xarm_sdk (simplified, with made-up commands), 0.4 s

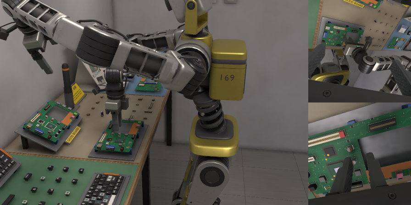R 331 0 913, 0 0 -100, -4 -100 0, 24. L 474 181 1243, -9 -54 -83, 16 -83 53, 110. Base. Camera -37 1197 1569, 17 -90 -41, -98 -18 -2
right.set_servo_cartesian([331.3, 0.2, 912.9, 179.9, -0.1, -2.1])
right.set_gripper_position(188)
left.set_servo_cartesian([474.4, 180.6, 1242.9, 147.8, 9.6, 5.1])
left.set_gripper_position(850)
base.move(0.0, 0.0, 0.0)

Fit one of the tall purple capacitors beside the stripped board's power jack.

right.set_servo_cartesian([393.3, -93.5, 914.9, 180.0, 0.0, -0.8])
left.set_servo_cartesian([474.5, 180.4, 1242.9, 147.8, 9.6, 5.2])
